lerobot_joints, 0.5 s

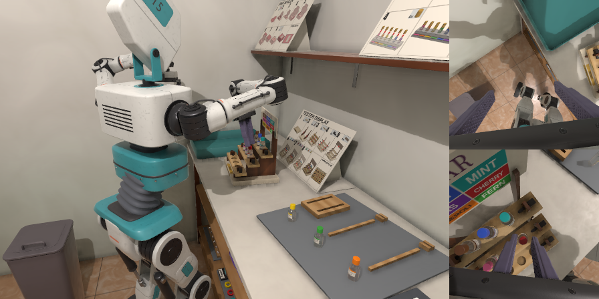R joints 104 23 -102 89 -84 97 -28, 485 -148 972, 1 -26 -97, -100 -4 0, 30. L joints 129 60 -98 116 -61 105 -91, 351 266 1116, 0 0 -100, 51 -86 0, 128. Torso joints 359. Base. Camera -528 -824 1407, 72 59 -36, 63 -78 -1
{"right_j1.pos": 103.6, "right_j2.pos": 22.9, "right_j3.pos": -101.5, "right_j4.pos": 89.5, "right_j5.pos": -84.3, "right_j6.pos": 97.2, "right_j7.pos": -27.5, "right_grip.pos": 23, "left_j1.pos": 129.1, "left_j2.pos": 60.4, "left_j3.pos": -97.9, "left_j4.pos": 116.1, "left_j5.pos": -60.9, "left_j6.pos": 104.7, "left_j7.pos": -91.4, "left_grip.pos": 100, "t1.pos": 359.1, "forward.pos": 0.0, "left.pos": 0.0, "turn_left.pos": 0.0}

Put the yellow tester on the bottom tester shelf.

{"right_j1.pos": 107.7, "right_j2.pos": 41.6, "right_j3.pos": -97.8, "right_j4.pos": 115.2, "right_j5.pos": -81.2, "right_j6.pos": 98.1, "right_j7.pos": -27.0, "right_grip.pos": 23, "left_j1.pos": 129.1, "left_j2.pos": 60.4, "left_j3.pos": -97.9, "left_j4.pos": 116.1, "left_j5.pos": -60.9, "left_j6.pos": 104.7, "left_j7.pos": -91.4, "left_grip.pos": 100, "t1.pos": 359.1, "forward.pos": 0.0, "left.pos": 0.0, "turn_left.pos": 0.0}
